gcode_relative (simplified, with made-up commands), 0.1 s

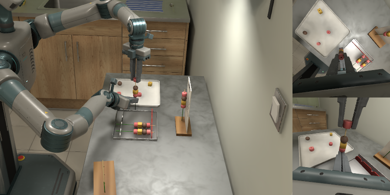R 638 -28 60, 54 72 -43, 80 -60 0, 2. L 639 -27 179, -1 0 -100, 80 -60 0, 21. Base. Camera 695 -1573 1005, 0 86 -51, 100 2 3

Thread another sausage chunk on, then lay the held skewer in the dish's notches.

T1 G91 G1 X0.0 Y0.0 Z0.0 A0.0 B0.0 C0.0 S0.0
T2 G91 G1 X0.0 Y0.0 Z0.0 A0.0 B0.0 C0.0 S19.5
